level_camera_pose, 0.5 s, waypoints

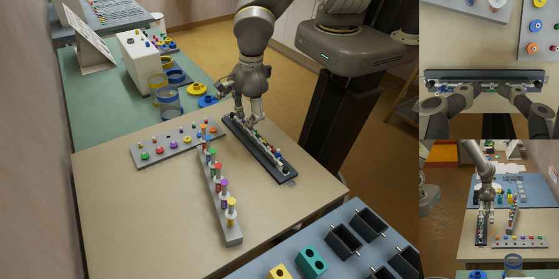R 92 467 564, 0 100 0, -43 0 90, 24, tips 0 -24 176, 30 122 160, 0 23 178, -30 124 157. Base. Camera 599, -3 70 71, 100 4 0
R523617391500600500457500590024t500500500i500500500m500500500r500500500 B500500500

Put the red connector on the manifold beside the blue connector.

R501618412500600500408500540024i500504497
